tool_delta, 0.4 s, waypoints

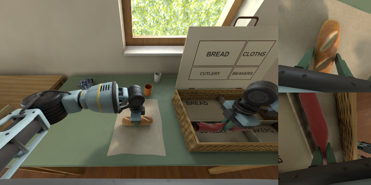R 410 430 202, 0 100 -10, 1 -10 -100, 10. L -16 497 271, -1 100 0, -1 0 100, 57. Base. Head 0 45. Camera 531, 0 70 71, 100 0 0

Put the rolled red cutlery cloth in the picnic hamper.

R505496521500500500498 L498500505500500500499 B500500500 E500501
